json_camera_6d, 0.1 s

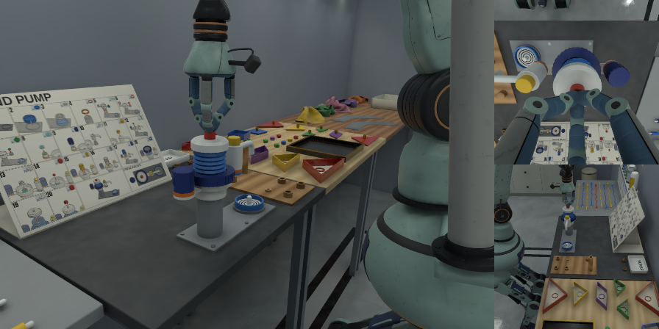R -70 -76 663, -4 95 31, -89 11 -44, 0, tips 0 -4 145, 5 4 146, -5 4 146. Base. Camera 376, 4 -95 -31
{"arm": {"position": [-0.070, -0.076, 0.663], "rotation": [0.455, 0.296, -0.840, -0.890, 0.112, -0.442], "gripper": 0.000, "thumb": [0.000, -0.004, 0.145], "index": [0.005, 0.004, 0.146], "middle": [-0.005, 0.004, 0.146]}, "base": [0.000, 0.000, 0.000]}

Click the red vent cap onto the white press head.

{"arm": {"position": [-0.071, -0.075, 0.663], "rotation": [0.455, 0.294, -0.840, -0.890, 0.116, -0.441], "gripper": 0.065, "thumb": [0.000, 0.035, 0.109], "index": [-0.038, -0.022, 0.089], "middle": [0.038, -0.021, 0.089]}, "base": [0.000, 0.000, 0.000]}
